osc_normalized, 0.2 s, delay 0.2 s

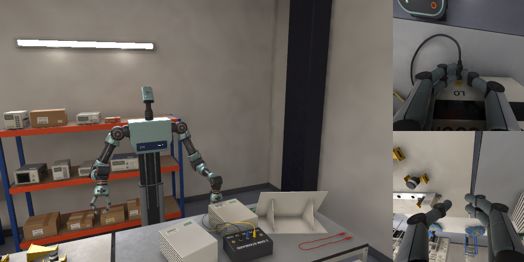R 491 -370 230, 39 -12 -91, 3 99 -12, 24, tips 0 -21 145, 12 20 146, -12 20 146. L 457 378 49, -1 0 -100, -6 100 0, 6, tips 0 13 145, 12 -10 146, -12 -9 146. Base. Camera 1858 -236 939, -93 32 -19, 33 94 -2

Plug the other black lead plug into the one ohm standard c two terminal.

[-0.003, -0.002, 0.001, 0.000, 0.000, 0.000, 0.62, 0.000, 0.000, 0.000, 0.000, 0.000, 0.000, 0.000, 0.000, 0.000, 0.010, 0.000, 0.002, -0.002, -0.018, 0.000, 1.00, 0.000, 0.000, 0.000, 0.000, 0.000, 0.000, 0.000, 0.000, 0.000, 0.000, 0.000, 0.000]
